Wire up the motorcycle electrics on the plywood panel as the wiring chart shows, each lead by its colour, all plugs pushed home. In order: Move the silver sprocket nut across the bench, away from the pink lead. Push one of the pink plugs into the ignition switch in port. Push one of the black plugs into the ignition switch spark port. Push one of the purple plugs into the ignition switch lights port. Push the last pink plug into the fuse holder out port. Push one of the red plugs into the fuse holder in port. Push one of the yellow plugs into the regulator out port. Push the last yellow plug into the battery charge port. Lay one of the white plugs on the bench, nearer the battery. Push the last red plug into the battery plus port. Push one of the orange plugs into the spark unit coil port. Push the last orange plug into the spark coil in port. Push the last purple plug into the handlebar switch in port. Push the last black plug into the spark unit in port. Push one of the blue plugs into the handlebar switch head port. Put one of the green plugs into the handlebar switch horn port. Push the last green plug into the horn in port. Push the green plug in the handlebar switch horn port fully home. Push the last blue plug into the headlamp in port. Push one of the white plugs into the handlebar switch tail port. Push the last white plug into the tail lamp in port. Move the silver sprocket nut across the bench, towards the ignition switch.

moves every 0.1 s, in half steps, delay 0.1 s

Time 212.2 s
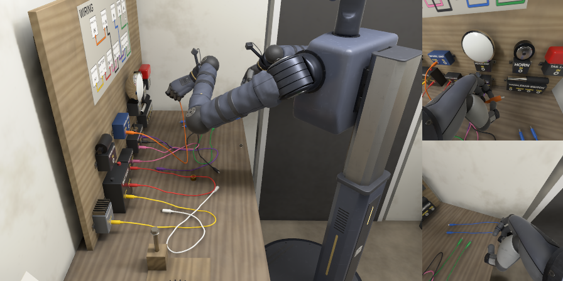C531 R539646605449584484499518598011t517529607i517566608m507543574r490540566l478539560e634613624 L467647584476586546589500546001t518465606i519444608m507455562r490457556l478458551e494632498

L507412435500500500500e431402449
L502416431e418352435
L498420420e437358426
L497424418e462386424
L498428416e479412420
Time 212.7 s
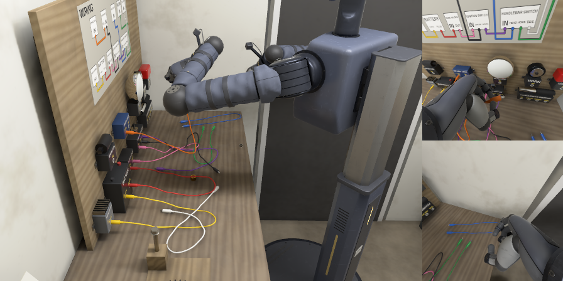C531 R539646605449584484499518598011t517529607i517566608m507543574r490540566l478539560e634613624 L469621563475585546589501546001t518465606i519444608m507455562r490457556l478458551e477601478

L498434411500498496500e491426413
L498444407503494488500e501436406
L499454405509488480500e508450403
L497466409513482475500e518474405
L496472415514480473500e523484410
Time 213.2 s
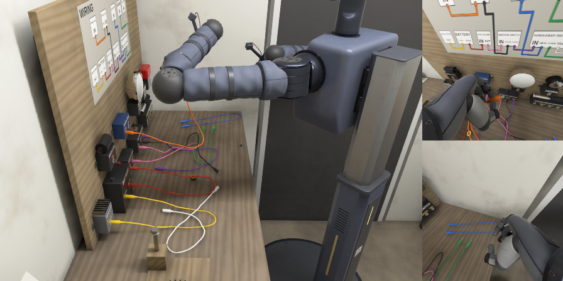C531 R539646605449584484499518598011t517529607i517566608m507543574r490540566l478539560e634612624 L470606538480585549585490552001t518465606i519444608m507455562r490457556l478458551e478586453

L497480418515480472500
L498484420517478472500
L500490421518478475500
L500496421519476478500t501493497i501507496
L499500419519474478500t501496498i501505497
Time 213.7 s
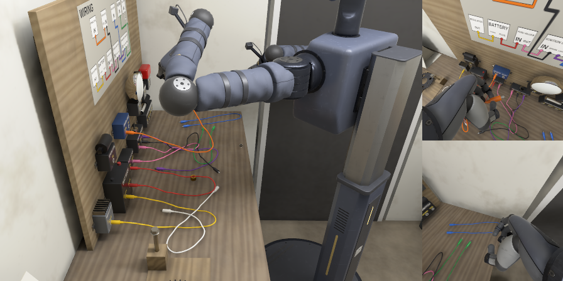C531 R539646605449584484499518598011t517529607i517566608m507543574r490540566l478539560e634612624 L470602516490579560567461563001t518465606i519444608m507455562r490457556l478458551e489584427

L499504414518474480500
L499508410516472483500
L500514403515470487500
L497522400510468492500
L492532400504466495500
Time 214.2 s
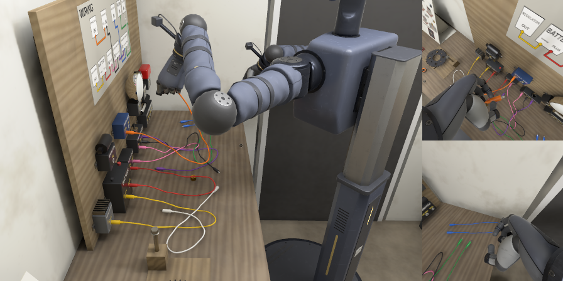C531 R539646605449584484499518598011t517529607i517566608m507543574r490540566l478539560e634612624 L469604491483571569541441570001t518465606i519444608m507455562r490457556l478458551e514582403

L489546407498466499500
L484560418491466500500e565494468
L480576436487468501500t500495498e530502487
L476588456484470502500t500494497i501506496e500500500
L471596476481472503500t501493497i502508496e467492516
